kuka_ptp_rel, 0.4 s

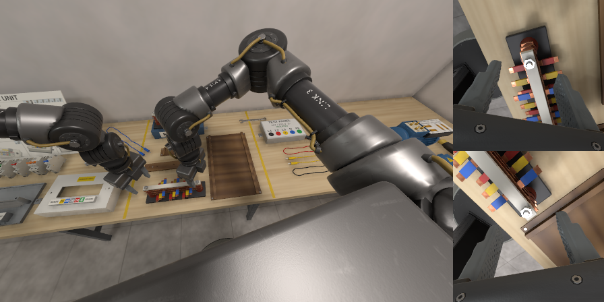R joints 99 -2 -108 108 -70 3 146, 412 0 125, 0 0 -100, 80 -60 0, 60. L joints 106 26 -123 119 -60 1 -131, 451 201 126, 0 -1 -100, 77 -64 0, 59. Torso joints 806. Base. Camera 122 -23 643, 57 -19 -80, -32 -95 0

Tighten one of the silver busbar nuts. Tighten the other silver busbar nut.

R: PTP_REL {A1 9.61, A2 8.71, A3 1.51, A4 9.35, A5 1.00, A6 7.21, A7 0.81}
L: PTP_REL {A1 9.64, A2 8.52, A3 0.31, A4 2.68, A5 -3.95, A6 8.46, A7 -5.78}
L: GRIP(59.8)
SET_torso({t1 -1.0})
